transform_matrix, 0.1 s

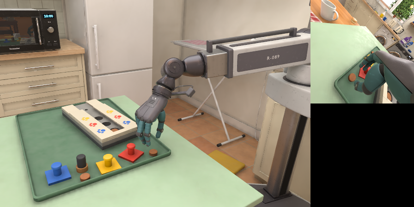R 662 1 66, -1 0 -100, 87 50 -1, 41, tips 15 19 122, 24 75 123, 6 75 123, -8 31 78, -18 32 70. Camera 886 647 470, -31 -87 -38, -94 33 2
matrix: -0.496 0.868 -0.006 0.662 0.868 0.496 -0.001 0.001 0.002 -0.005 -1.000 0.066; gripper: 0.041; thumb: 0.015 0.019 0.122; index: 0.024 0.075 0.123; middle: 0.006 0.075 0.123; ring: -0.008 0.031 0.078; little: -0.018 0.032 0.070

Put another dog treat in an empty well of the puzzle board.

matrix: -0.541 0.841 -0.005 0.659 0.841 0.541 -0.002 0.003 0.001 -0.005 -1.000 0.063; thumb: 0.015 0.020 0.122; middle: 0.007 0.075 0.123; ring: -0.008 0.032 0.077; little: -0.018 0.032 0.071
